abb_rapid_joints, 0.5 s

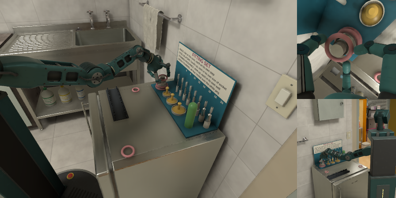R joints -63 57 45 -30 -47 -145, 461 600 75, 29 24 -93, -74 -56 -37, 56, tips 0 -55 156, 22 13 135, -24 14 137. Torso joints 613. Base. Camera 600 -256 588, -19 77 -61, 97 25 2
MoveAbsJ [-62.5,57.4,44.7,-30.1,-46.8,-145.2], vmax, fine, tool0;
g_MoveTo 55.7;
Set_thumb [0.0,-55.4,155.8];
Set_index [21.7,12.5,134.8];
Set_middle [-24.2,14.0,136.5];
Set_torso [612.6];
Set_base [0.0,0.0,0.0];

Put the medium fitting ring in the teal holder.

MoveAbsJ [-62.6,57.2,40.5,-32.4,-43.2,-142.1], vmax, fine, tool0;
g_MoveTo 40.6;
Set_thumb [0.0,-51.4,155.7];
Set_index [19.9,11.6,134.0];
Set_middle [-22.2,13.0,135.6];
Set_base [-0.1,0.0,0.0];
